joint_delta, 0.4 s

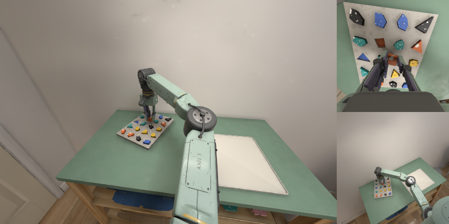R joints 14 102 -83 61 -83 103 -115, 832 183 69, -1 0 -100, -29 -96 1, 24. Torso joints 580. Base. Camera 245 10 491, 84 10 -54, 11 -99 0

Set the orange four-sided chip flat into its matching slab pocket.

R407493477337469489256494 B500500500
